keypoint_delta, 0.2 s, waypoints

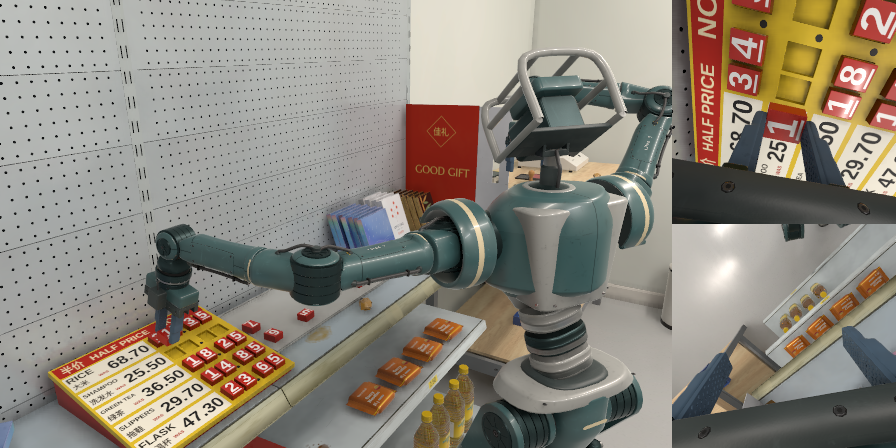R 522 299 1431, 0 100 0, -93 0 -38, 110. L -367 524 959, -24 97 9, 78 25 -58, 35. Base. Camera 1561, -1 30 95, 100 4 0

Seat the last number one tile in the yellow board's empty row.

R500499500 L506530514492498505508503494 B500500500
